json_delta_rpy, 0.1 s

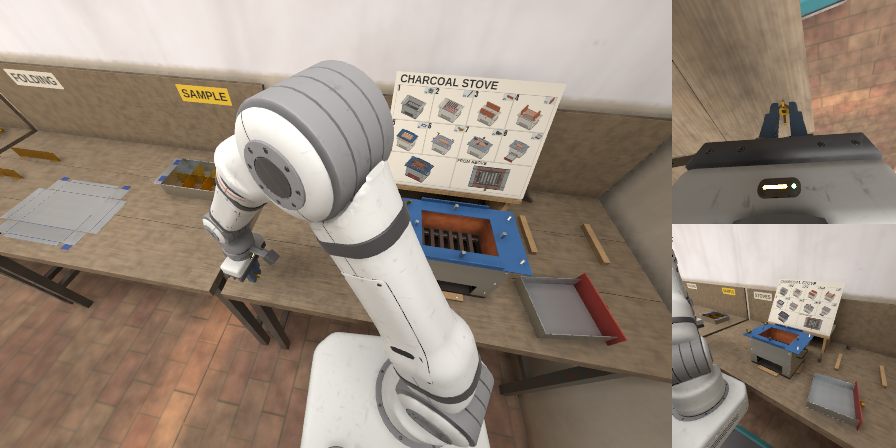R 292 407 56, -1 1 -100, -97 22 1, 14. Base. Camera -1 158 674, 62 6 -78, 10 -100 0

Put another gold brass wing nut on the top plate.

{"arm": {"position": {"x": 3.1, "y": -19.5, "z": 11.3}, "rotation": {"roll": -0.3, "pitch": -0.1, "yaw": 0.4}, "grip": 0.00}}
